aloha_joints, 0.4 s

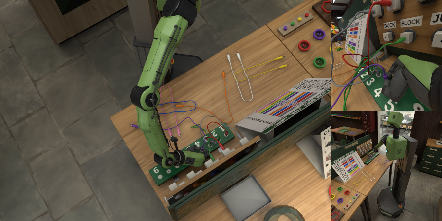R joints -47 65 55 56 106, 222 -548 853, 22 63 -74, 95 -32 2, 0, tips 18 36 106, 18 58 107, 7 45 63, -10 43 56. Torso joints 772. Base. Camera 236 -1007 2512, -12 35 -93, 98 18 -6
[-0.814, 1.139, 0.954, 0.969, 1.842, 0.00, 0.018, 0.036, 0.106, 0.018, 0.058, 0.107, 0.007, 0.045, 0.063, -0.010, 0.043, 0.056, 0.772, 0.000, 0.000, 0.000]

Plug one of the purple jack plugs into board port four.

[-0.811, 1.127, 0.959, 0.955, 1.839, 0.00, 0.020, 0.055, 0.095, 0.022, 0.041, 0.096, 0.007, 0.045, 0.063, -0.010, 0.043, 0.056, 0.771, 0.000, 0.000, 0.000]
